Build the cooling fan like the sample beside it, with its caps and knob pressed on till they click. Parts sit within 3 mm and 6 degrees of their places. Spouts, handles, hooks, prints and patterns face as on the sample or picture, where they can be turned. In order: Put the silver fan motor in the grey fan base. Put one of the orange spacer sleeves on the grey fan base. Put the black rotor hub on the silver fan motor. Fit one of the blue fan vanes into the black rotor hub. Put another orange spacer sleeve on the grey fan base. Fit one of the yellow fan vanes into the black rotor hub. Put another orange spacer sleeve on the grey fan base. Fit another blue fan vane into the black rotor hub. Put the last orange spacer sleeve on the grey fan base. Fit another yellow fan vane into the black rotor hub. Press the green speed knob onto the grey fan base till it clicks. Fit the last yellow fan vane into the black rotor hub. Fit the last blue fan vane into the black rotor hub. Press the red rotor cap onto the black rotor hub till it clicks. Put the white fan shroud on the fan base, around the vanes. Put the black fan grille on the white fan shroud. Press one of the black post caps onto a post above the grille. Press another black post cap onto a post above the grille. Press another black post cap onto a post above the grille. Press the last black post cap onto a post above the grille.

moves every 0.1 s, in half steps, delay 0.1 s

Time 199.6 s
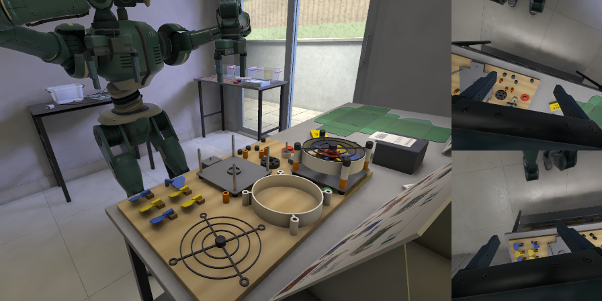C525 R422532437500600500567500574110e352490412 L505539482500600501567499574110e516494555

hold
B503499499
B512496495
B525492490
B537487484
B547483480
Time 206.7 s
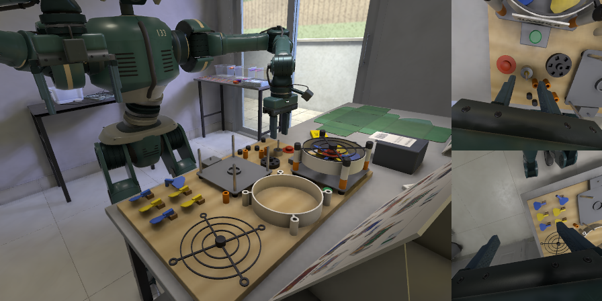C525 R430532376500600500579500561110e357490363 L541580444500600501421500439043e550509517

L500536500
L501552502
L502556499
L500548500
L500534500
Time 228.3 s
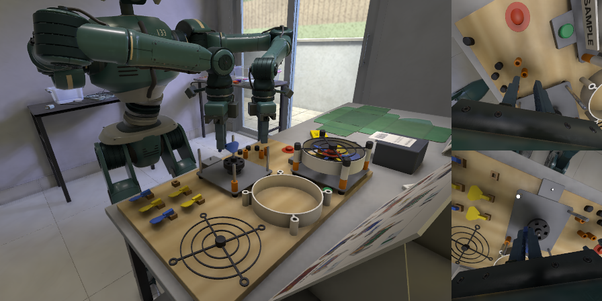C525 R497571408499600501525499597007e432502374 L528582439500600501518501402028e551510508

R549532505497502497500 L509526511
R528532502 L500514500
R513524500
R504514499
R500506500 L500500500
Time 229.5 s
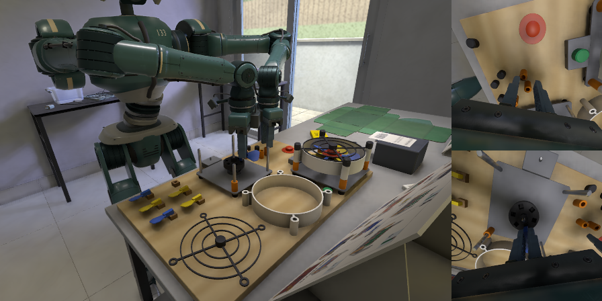C525 R509579410501600501527499596007e440508382 L531587443500600501530501405028e550512512

R500508500
R500510500
R500512500
R500510500
R500510500
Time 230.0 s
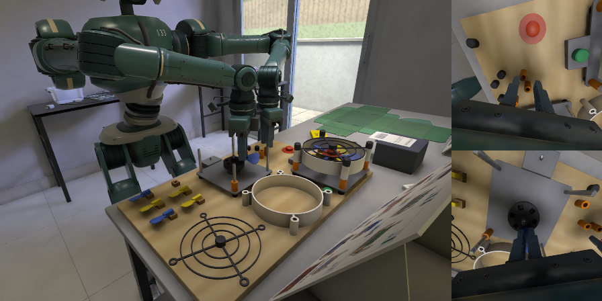C525 R509581410500600501527499596007e441510382 L531587443500600501530501405028e550512512

R500508500
hold
hold
hold
R500500500500500500510
R500500500500500500506
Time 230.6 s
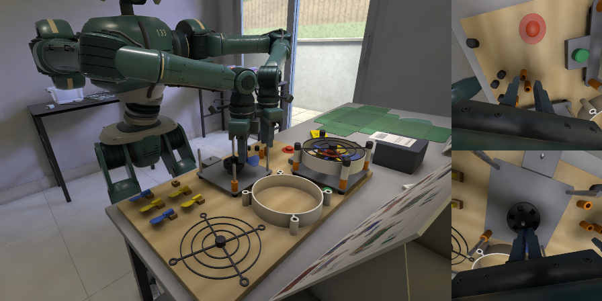C525 R509583410501600501527499596007e441510382 L531587443500600501530501405028e550512512

hold
hold
R500490500 L493498495
R500476500500502500500 L484496487
R489468493500520500507 L477496483
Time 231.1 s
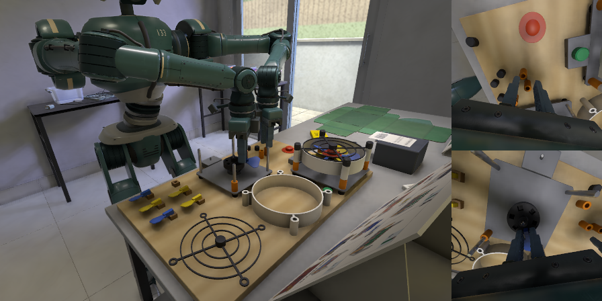C525 R509581410501600501527499596013e441510382 L530587442500600501530501405028e550512512

R470470486501546502500 L479502484
R452478478501572502500e462468464 L485504489
R440490472501592502500 L492504494
R434500469501604502500
R433508468503608503500
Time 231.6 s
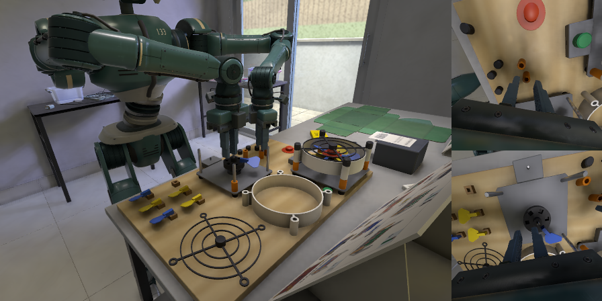C525 R498576405500600501575499566020e433503375 L526587439500600501530501405028e551512507

R433510468503608503500
R433514468504606502500
R434518469503606500500e437492466
R434522469503604500500e440488472
R443524473503594500500
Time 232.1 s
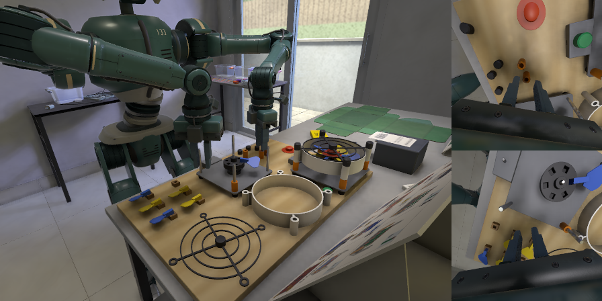C525 R480579396501600504597500474020e417501364 L526587439500600501530501405028e551512507

R451524476503580500500
R465524483502558499500
R478522490500536500500
R488514495500518500500
R496506498
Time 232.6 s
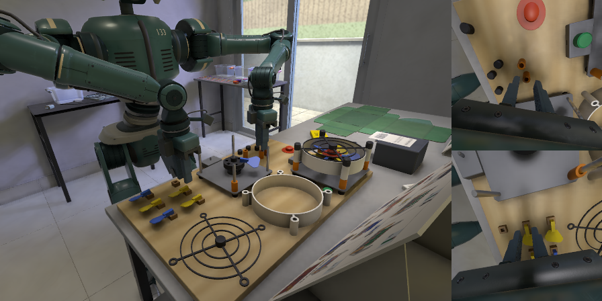C525 R471585391504600505568501427020e406501360 L526587439500600501530501405028e551512507

R500502500500502500500
hold
hold
L500514500
L501530502
